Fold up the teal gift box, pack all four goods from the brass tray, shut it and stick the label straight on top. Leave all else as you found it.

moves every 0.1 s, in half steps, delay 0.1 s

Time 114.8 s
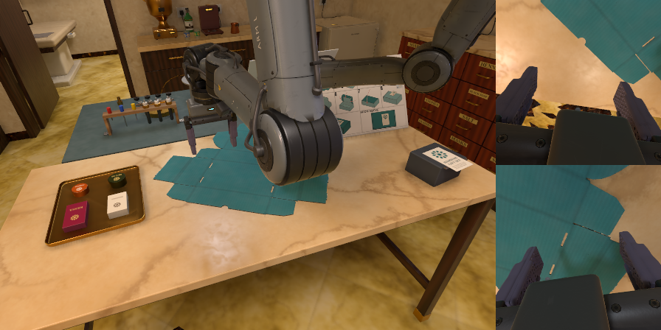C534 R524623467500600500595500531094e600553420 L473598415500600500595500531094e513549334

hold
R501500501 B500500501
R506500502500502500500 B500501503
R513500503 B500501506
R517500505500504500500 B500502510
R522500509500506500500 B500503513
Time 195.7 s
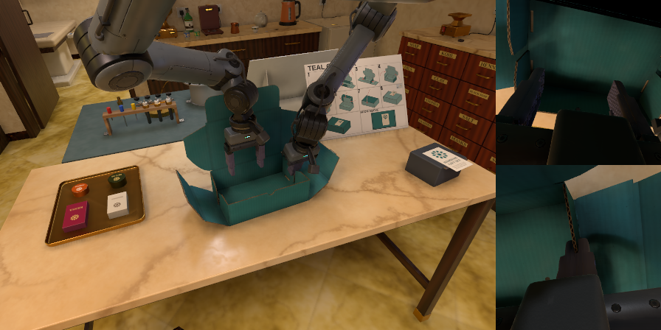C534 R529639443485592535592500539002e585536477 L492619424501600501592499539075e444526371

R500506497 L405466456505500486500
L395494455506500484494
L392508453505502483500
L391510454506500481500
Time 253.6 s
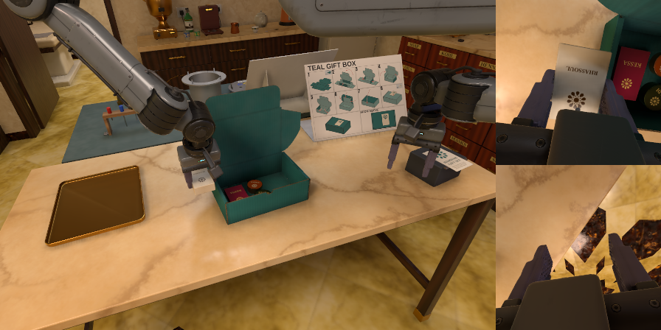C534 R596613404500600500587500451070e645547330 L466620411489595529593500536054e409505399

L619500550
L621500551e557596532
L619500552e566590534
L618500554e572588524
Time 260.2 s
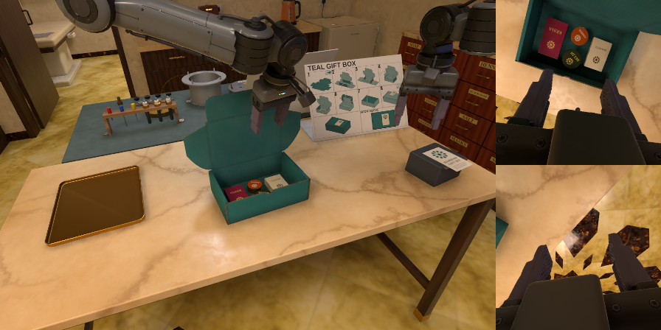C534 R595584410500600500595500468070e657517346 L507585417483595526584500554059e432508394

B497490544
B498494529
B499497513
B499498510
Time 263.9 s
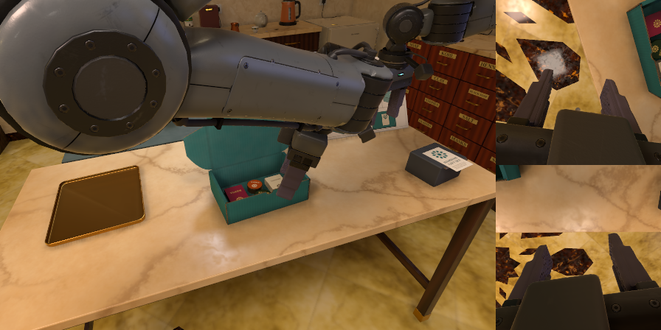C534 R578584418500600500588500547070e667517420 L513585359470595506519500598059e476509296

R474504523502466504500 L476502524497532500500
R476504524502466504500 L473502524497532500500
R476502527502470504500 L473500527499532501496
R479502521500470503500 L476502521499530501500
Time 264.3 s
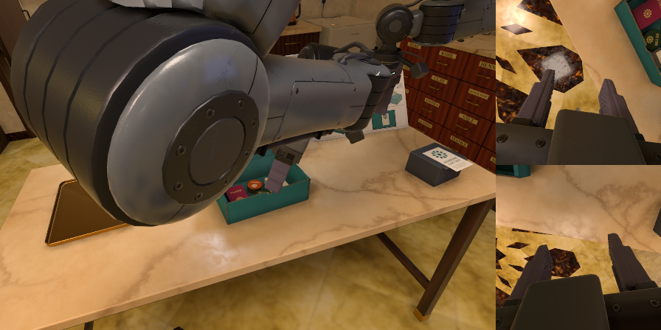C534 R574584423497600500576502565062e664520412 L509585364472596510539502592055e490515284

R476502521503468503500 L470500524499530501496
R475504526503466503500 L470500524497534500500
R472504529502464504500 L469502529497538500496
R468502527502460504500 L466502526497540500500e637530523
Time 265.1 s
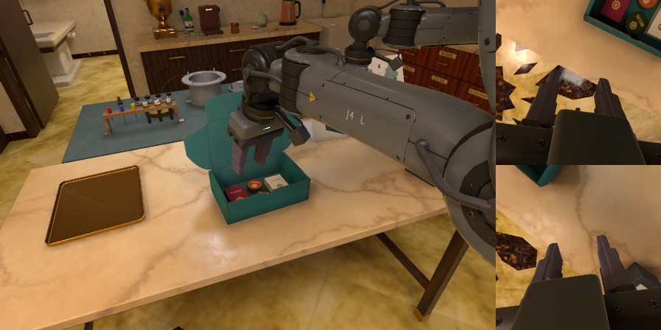C534 R560586435491600498523504597044e645528394 L494586377482596519584505553044e548529287

R449506548505438507500 L450500544496560499500e527524620
R445504556502440507500 L453500544496562499500
R433506569502454504500 L453500541494562500500
R427506582502470504500 L453500544494560500500
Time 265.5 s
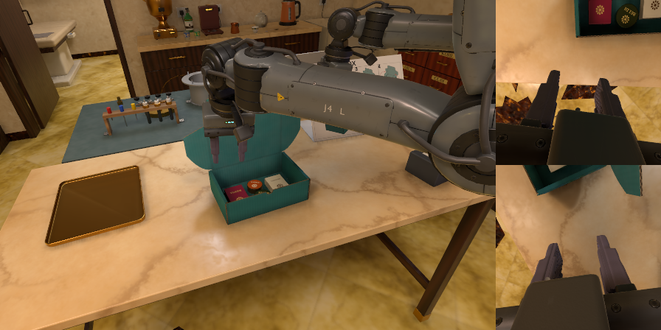C534 R549587446488599495476502597044e624533391 L484587386493597522599506509044e556535315

R438504576501486501500 L453500544494560500500
R454504555 L453500541494560500500
R476504530 L454502540494560500500e437498559
L451502540496560499500e431494554
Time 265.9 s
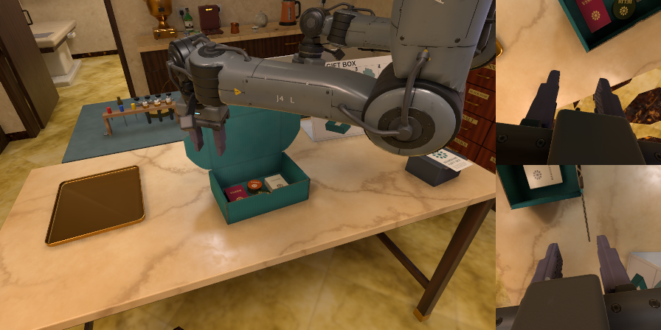C534 R535588462488599494463501593044e607536403 L473587395502598519593505463044e544536334

L453500538496558499500
L451500540494560500500
L452502545494560500500
L452502557494556500500
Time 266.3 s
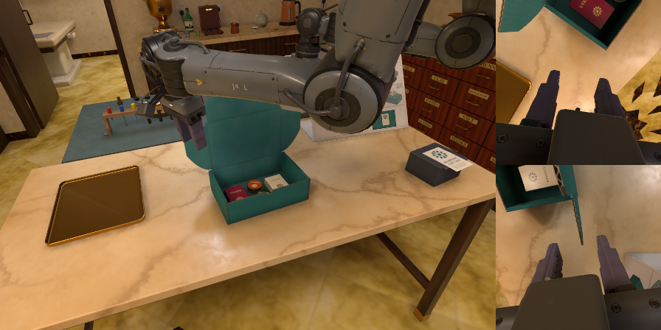C534 R534589463488599494463501593044e606536404 L462587404510599512566502425044e528534345

L462502582497544500500
L473504599497528500500
L485504589499514501500
L493504566
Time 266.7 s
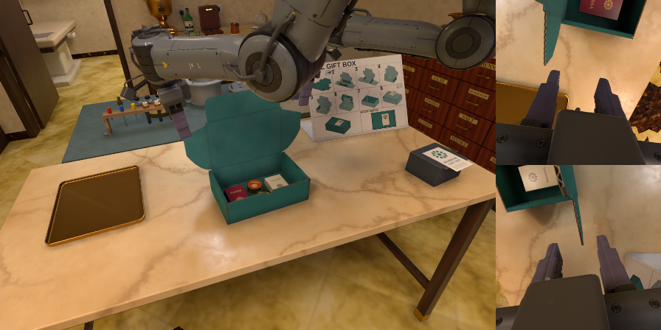C534 R534589463488599494463501593044e606536404 L454588422514599504537499407044e507525356

R501500499 L501504535
hold
hold
hold
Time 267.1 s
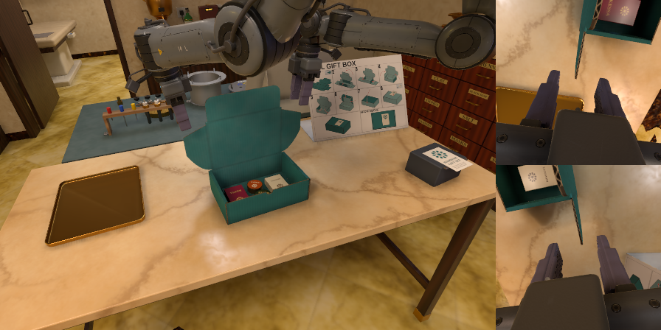C534 R534588463488599494463501593044e606536404 L453588431513599504535499406044e502520361

R497526500500494500492 L506528502501498499492
R493552499500490500500 L509554505
R493556499 L509556502
R493544499 L504544501500500500500
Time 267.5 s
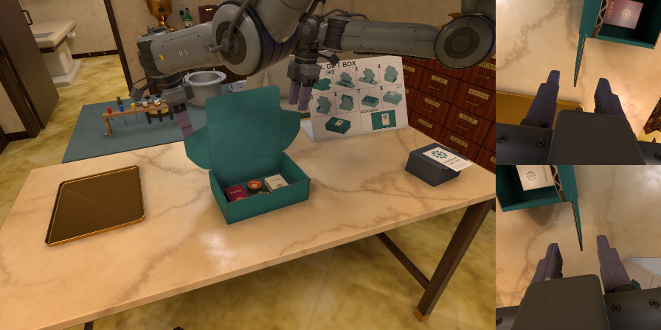C534 R533594463488599493460501591044e607537406 L454595431514599504536499407044e500519361

R497524497 L503526500
R500508497
hold
R499500501500500500464 L500500500500500500464
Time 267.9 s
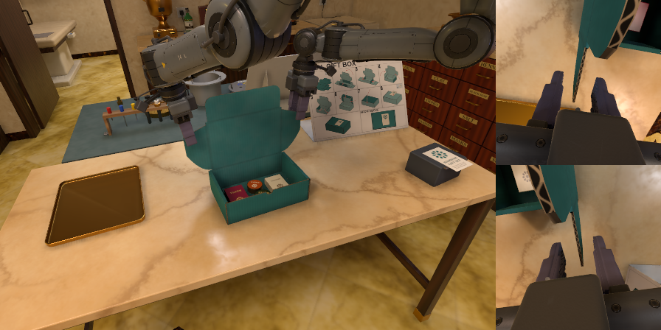C534 R533600462488599493459501591036e607537408 L455601431514599504536499407036e499518362

L500500500
hold
hold
hold
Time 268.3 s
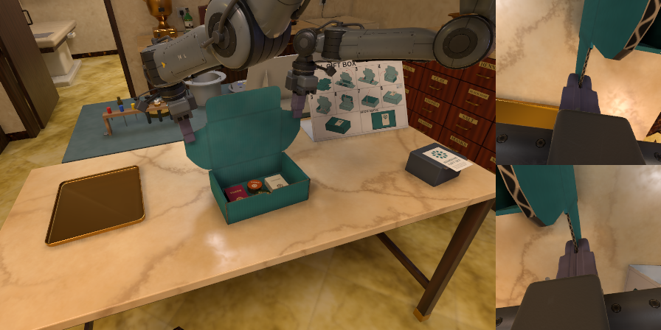C534 R532601462488599493459501591002e607537408 L455601431514599504536499407002e499518362

hold
hold
Le489494501
Le479488500
Le476486500
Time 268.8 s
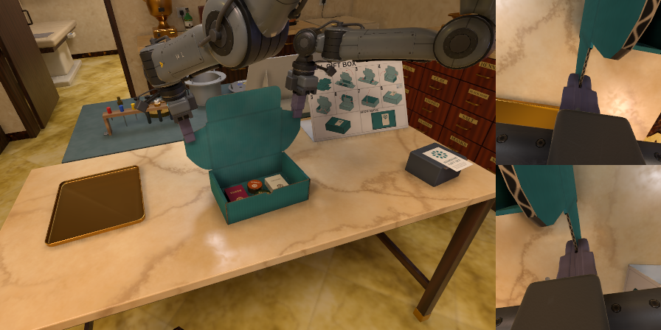C534 R532601462488599494459501591002e607537408 L455601431514599504536499407002e498518362

R501500499499504501500 L501500499500496500500
R502498494500510500500 L501500496500490500500e499504492
R504498490501518501500 L505500491500480500500
R505500486501530501500 L506500487500470500500
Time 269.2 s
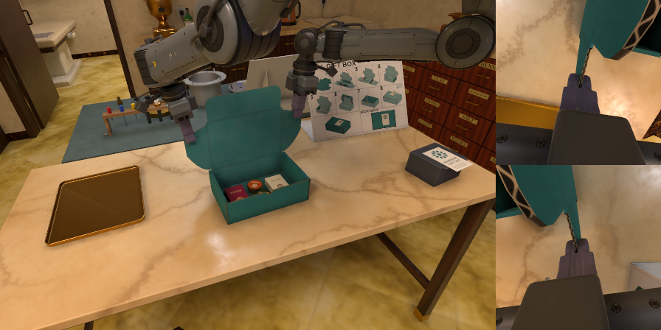C534 R533600462488599495464501593002e608537407 L455601431514599505541499409002e495517361

R504500480501540501500 L510500482501460501500
R504500477501548501500 L513500479501452501500
R503500473501552501500 L517502481501448501500
R500500473501556501500 L519502482500446500500
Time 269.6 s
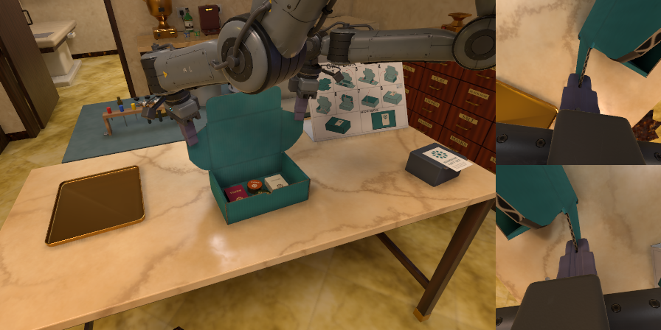C534 R534600457486599501496499600002e615537406 L457600427510599511568501427002e503524355

R496502472500558503500 L522502482501444499500
R493502472500558503500 L523502483503442500500
R490500472502560504500 L526502486503440500500
R487500472502562504500 L528500490501440499500
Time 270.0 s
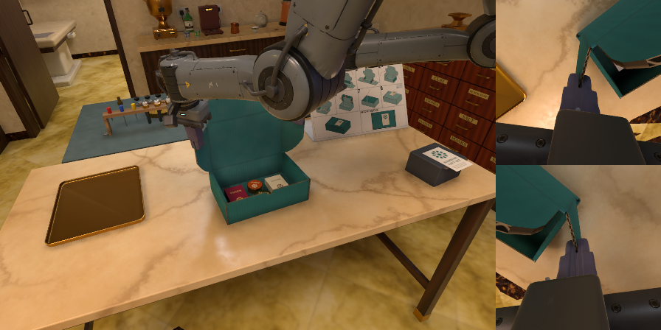C534 R533601451486599508540498592002e622537409 L462601423504599516593502462002e515531347

R484502475502560504500 L528502493503440497500
R482502478502558504500 L527502497503442497500
R482502481500554503500 L525502498503446497500
R481500486499550504500 L523502501503450497500
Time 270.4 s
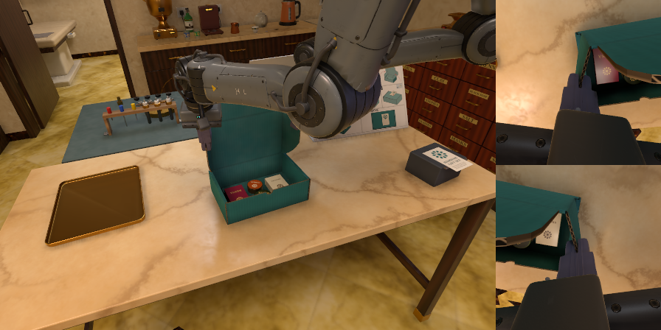C534 R530601446489598516577498564002e621537418 L468601422497598519600501508002e524534341

R482500487499546504500 L520500502503456497500
R484500491500538503500 L517500502503464497500
R487500494500528503500 L513500503501474499500
R493500496500520503500 L509500502501482499500
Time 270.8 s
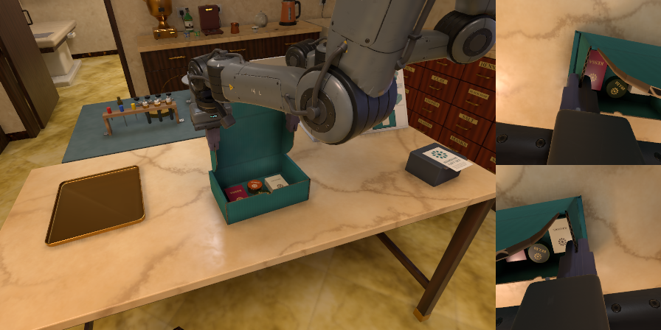C534 R526601443493598519593500536002e614537422 L472601422493598519592500538002e528535338

R495502493504512504500 L507504498506488500500
R502508486513504506500e503500500 L509508490514494505500
R509514478522500509500 L510514480523498507500
R510520471528500511500 L511520472529502510500
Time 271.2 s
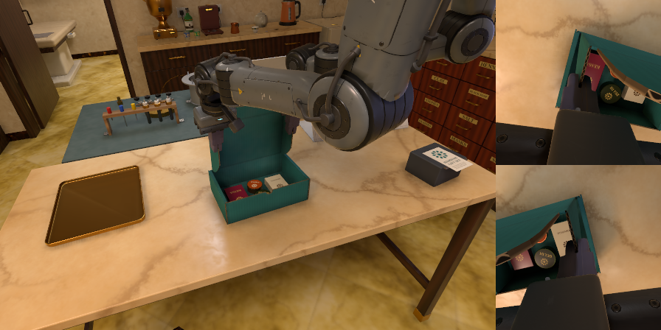C534 R526602441491596526596501529002e612537422 L474602421489596525589499545002e531536335

R511526470532500512500 L512524471532500512500
R512530468533500514500 L514530469535500515500
R512534468536500513500 L512532471538500515500
R510536471536500513500 L512536471536500513500
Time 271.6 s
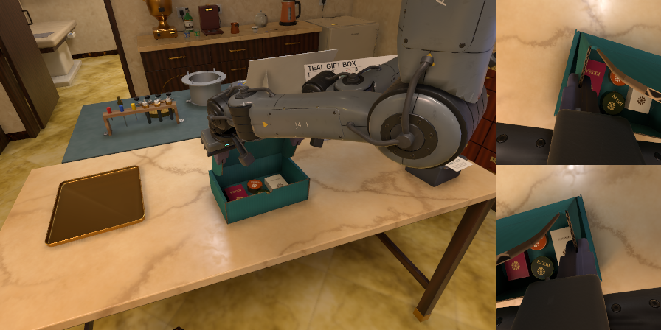C534 R529608435481584551595504530002e614537420 L476608414479584549589496544002e547536326

R508536475533500514500 L508536475533500514500
R507534480531500514500e478496438 L509534481532502512500
R506530484526500510500e475494435 L506530484526500510500
R503524487520500507500e471492448 L505524488520500507500
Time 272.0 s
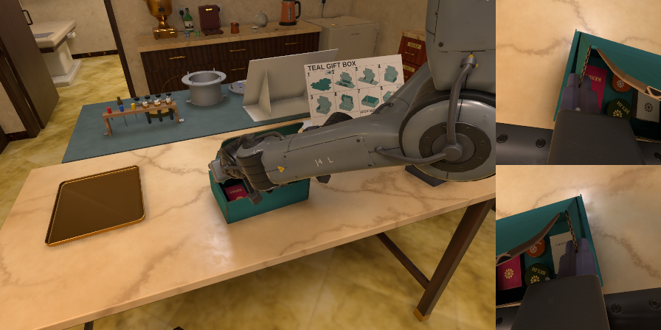C534 R531616430473566570595506531002e610537409 L478616409471566570590494543002e552536319

R502516491513500506500e477494466 L504516493513500503500
hold
L500502500500500500500
hold
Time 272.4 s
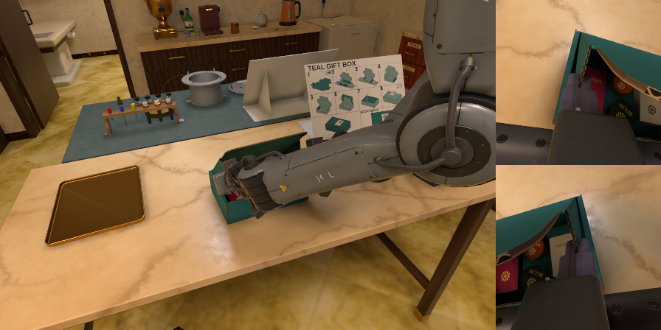C534 R531618429471559576595506531002e605536401 L479618408469559575590493543002e550536317

hold
R500500500500500500512
hold
hold
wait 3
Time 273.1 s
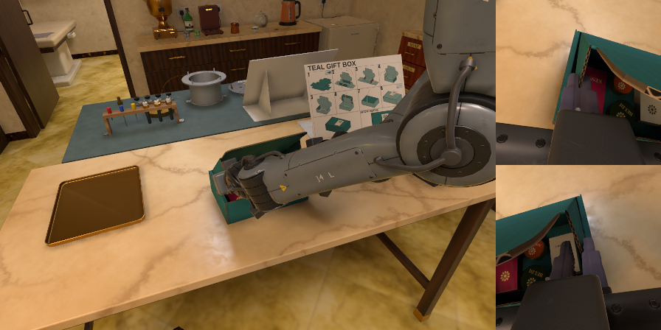C534 R531618429471559576595506531014e605536401 L479618408469559575590494542002e550536317

R504494490
R511480470e522496472
R532468470e556494464
R568464496497498500500e602494481
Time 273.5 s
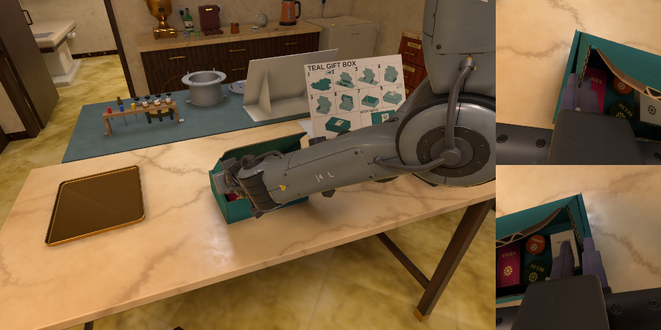C534 R533615424471559575595507531014e607536398 L479618408469559575590494542002e550536317

R573466533489494498500e627490508
R530462559474488499500e610492544
R487456569465482501500
R471456565462480501500
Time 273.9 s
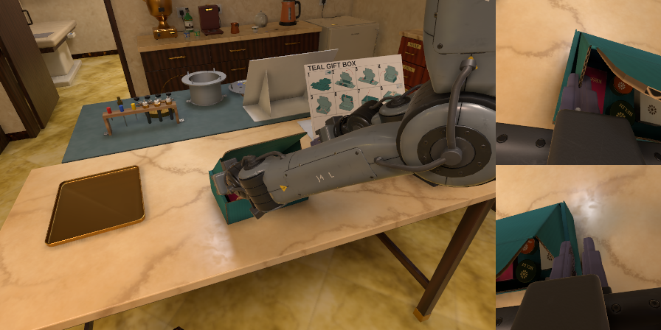C534 R542607433467569564593511536014e631534400 L479618408469559575590494543002e550536317

R468458557463480499500
R464460556465480501540
R462474549467482501540
R460490539469484499540e494502500
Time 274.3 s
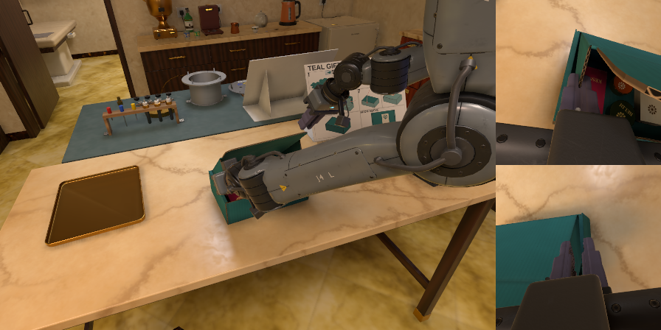C534 R535598446460584537586521546014e641532418 L479618408469559575590494542002e550536317

R456502531470484500540e462514453
R456510528470486500540e425520428
R442536523467484498540e375524439
R419564516462480498540e335520484
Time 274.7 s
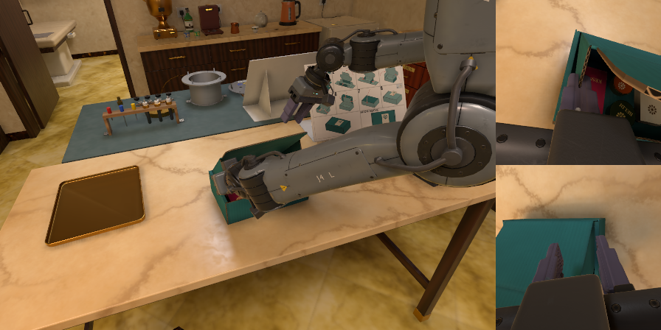C534 R525600453458590513581531549049e633535411 L479618408469559575590494543002e551536317

R413568511460480500540
R421560508465482501500
R431558503470484500500
R443568492479488500500
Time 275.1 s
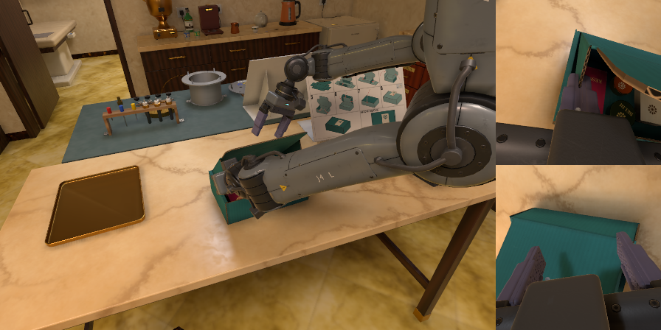C534 R507614455459589482574545550094e600537415 L479618408469559575590494542002e551536317

R458578481487492499500
R482566476494496498500
R499540477
R506522484
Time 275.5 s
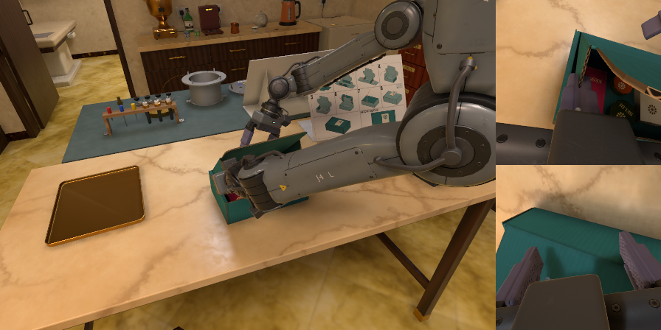C534 R499628451461587472572549550094e584532429 L479618408469559575590494542002e551536317

R504508496500500500500
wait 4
L501502501500500500512
hold
hold
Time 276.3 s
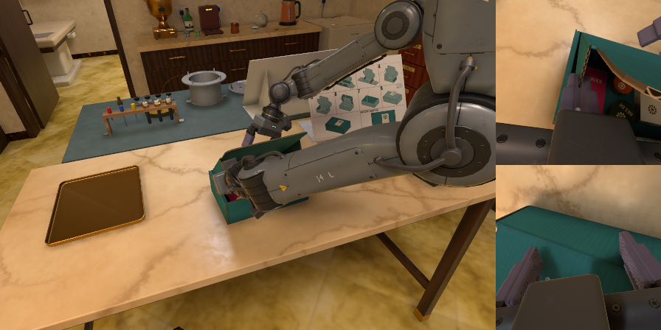C534 R499630450461587472572549550094e584532429 L479618408469559575590494542002e550536317

hold
hold
hold
L504492493
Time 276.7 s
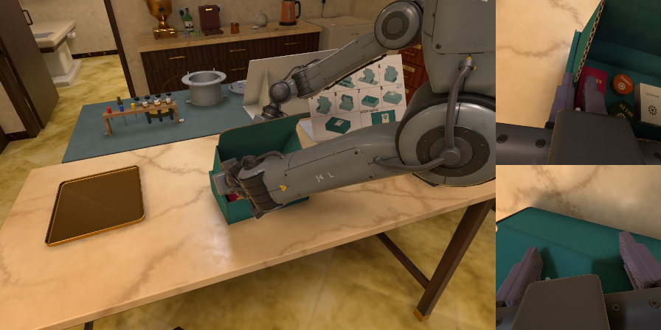C534 R499630450460587472572549549094e584532429 L479619408469559575590494542014e550536317

L511478472
L520464451500500500486
L529444432
L537428437493502496500
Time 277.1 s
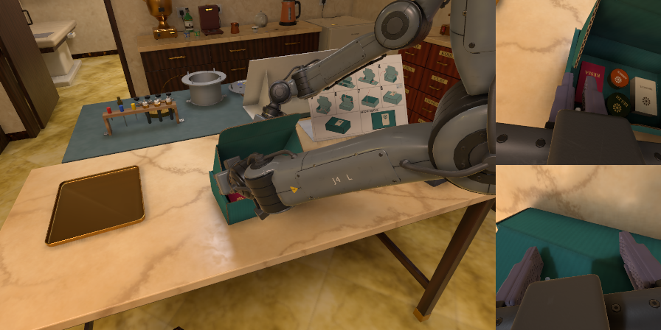C534 R499630450460587472572549549094e584532429 L482612401469559575590494543014e556534312

L553418470475504492500
L561416506462504488500
L560424526458504487500
L553432534460504488500e509498516
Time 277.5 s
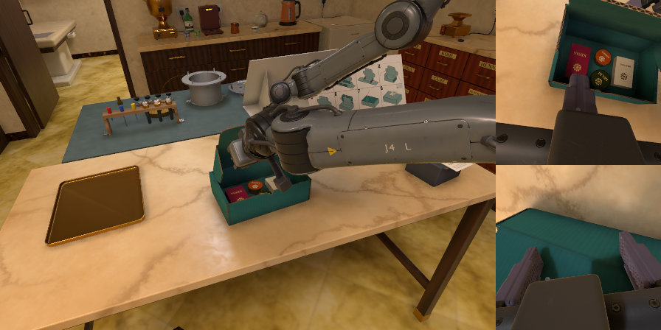C534 R500630450461587472572549549094e584532429 L494595396475575561591496541000e570528304

L549434538461506487500e440524487
L549438538464506487500e353546466
L550444534465506488500e296548482
L556454542465504488500e299532533
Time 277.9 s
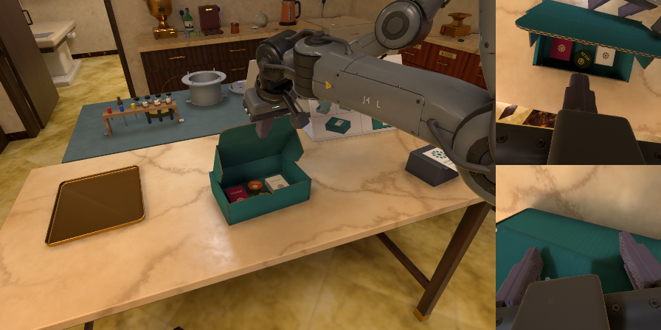C534 R500630450461587472572549550094e584532429 L505580404486591539592498538000e557532302

R500500500 L561464567470502489500e351518592
L554478580478502494500e424508612
L546494575e476504591
L526504549
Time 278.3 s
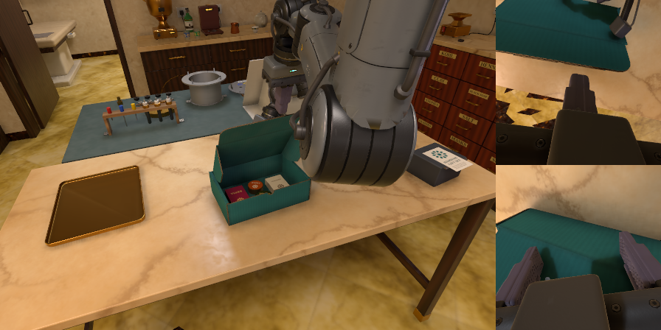C534 R500630450461587472572548550094e584532429 L517574419492597521593500537000e524537316

L510502522
hold
hold
hold
R500506500491502495500 L498516506496500499500
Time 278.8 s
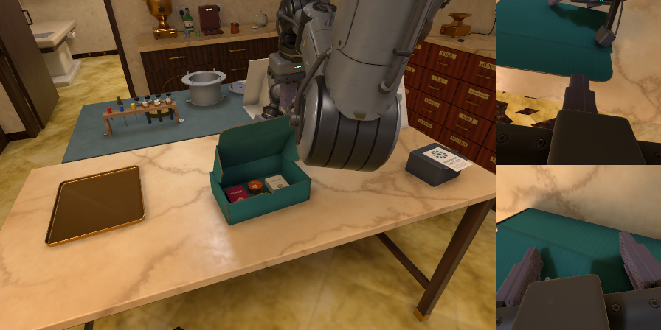C534 R499630450461587472572549550094e584532429 L519574423492597521593500537000e524537324

R499512499483504493500 L495530512494500498500
R499508499488504495500 L495528512
L499522501
L504518490504500501500
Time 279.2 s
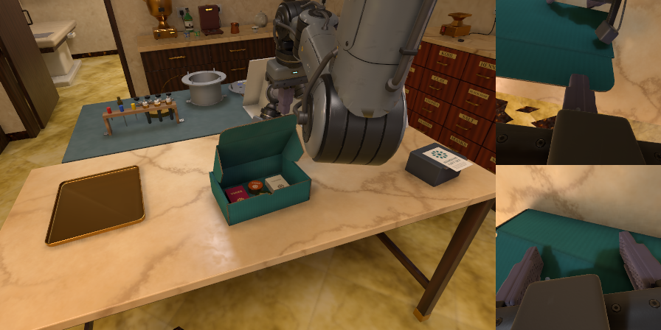C534 R499631450463586466575550544094e579529434 L519579425493598519593499537000e527537326

L506514484510500504500
R501500499 L509520478513500506500
R501498499 L508526475517500507500
R501498499501498501500 L510532474519500509500
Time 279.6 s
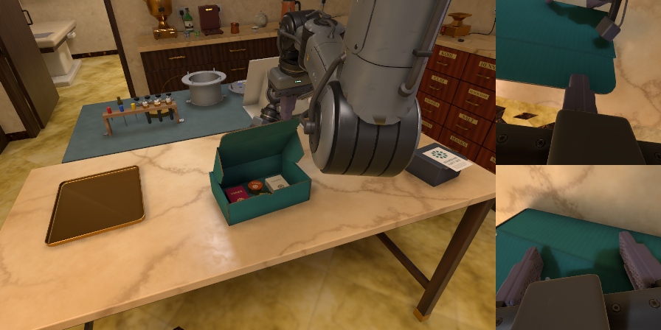C534 R499631450463586466575549544094e579529433 L520582422491597525593500537000e527537319

R501498496504498501500 L510538474519500509500
R501498496504498501500 L507542480522500509500
R502498494503498503500 L506548481525500508500e522490442
R504496493503498503500 L503562487530500511500
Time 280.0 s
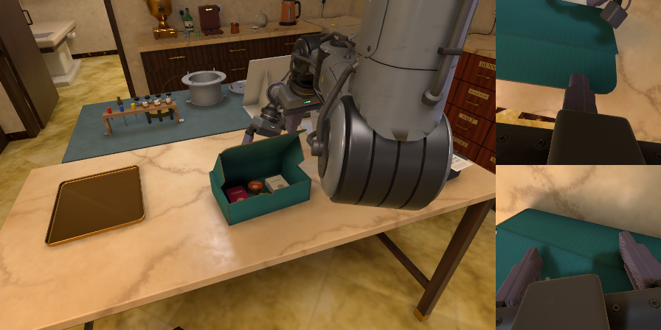C534 R499631450462587468574549547094e581530432 L522589416485591538593500537000e528536306

R505494491504498501500 L502572491533498514500
R504496493507498501500 L501568496532500512500
R502496494509498502500 L500558500528500511500
R502496494507498504500 L496550504522500509500
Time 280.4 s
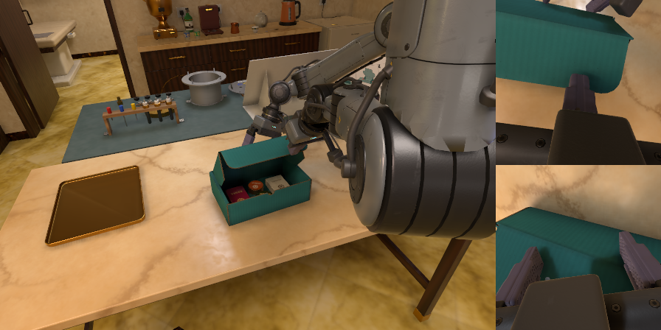C534 R500630449461587471571549550094e584532428 L523602413478579557593500537000e531534296

R504498496507498504500 L495540509516500506500
R503500497504498501500 L496522507
R501500499
L499502501
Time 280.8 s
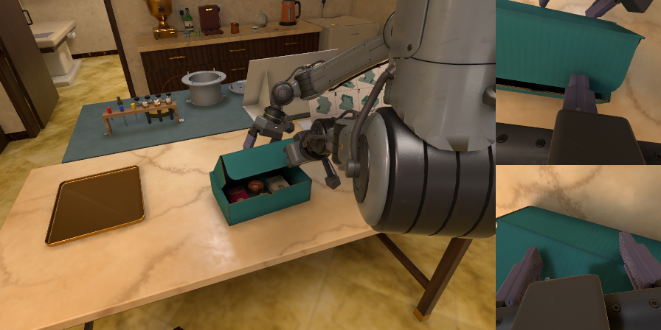C534 R500629448459588475570548554094e587533425 L523610414474571566593500537000e532534297

hold
hold
R502500494507496504500 L497514503
R505498491514492505500 L498526506
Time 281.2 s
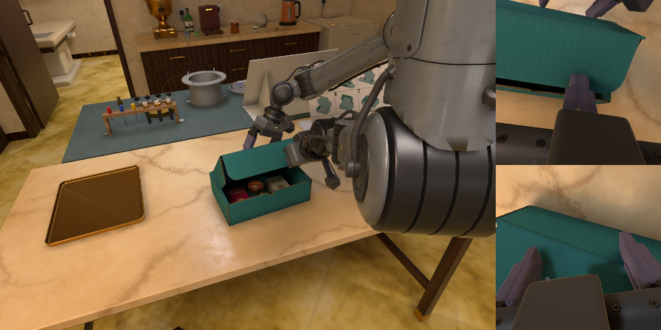C534 R500629448459588475570548554094e587533425 L523611414474571566593500537000e532534297

R508498488516490506500 L500528503
R506500487516486506500 L500526500
R509504487513484503500 L501526499
R511508488510484501500 L501528499
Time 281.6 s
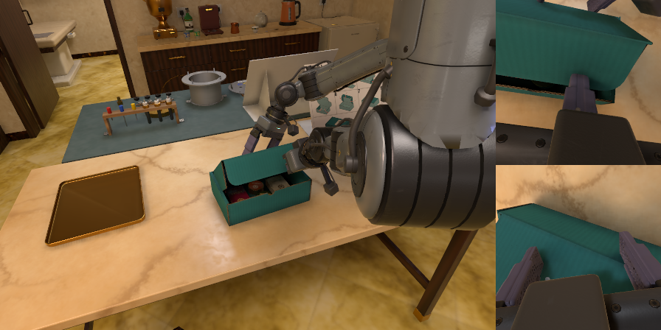C534 R501628447456588482563545564094e593535422 L523616415474571566593500537000e533535300

R512512487507484501500 L501528499
R511514488506486500500 L501528496
R511514491504488498500 L501530496
R511514491504490498500 L504530496
